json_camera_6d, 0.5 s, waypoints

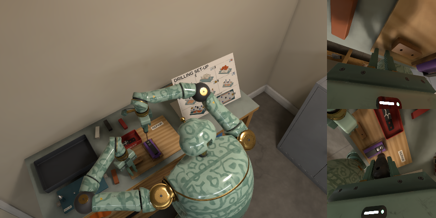R -96 91 1289, 5 62 78, -33 -73 60, 33. L -161 333 1327, 36 76 54, 67 -61 41, 18. Base. Camera 1269, -6 -60 -79
{"right": {"position": [-0.096, 0.091, 1.289], "rotation": [-0.943, 0.287, -0.172, -0.331, -0.729, 0.599], "gripper": 0.033}, "left": {"position": [-0.161, 0.333, 1.327], "rotation": [-0.646, -0.215, 0.733, 0.673, -0.613, 0.414], "gripper": 0.018}, "base": [0.000, 0.000, 0.000]}

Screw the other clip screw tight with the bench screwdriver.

{"right": {"position": [-0.098, 0.089, 1.287], "rotation": [-0.840, 0.452, -0.301, -0.541, -0.644, 0.541], "gripper": 0.000}, "left": {"position": [-0.161, 0.335, 1.329], "rotation": [-0.646, -0.215, 0.732, 0.674, -0.612, 0.414], "gripper": 0.018}, "base": [0.000, 0.000, 0.000]}
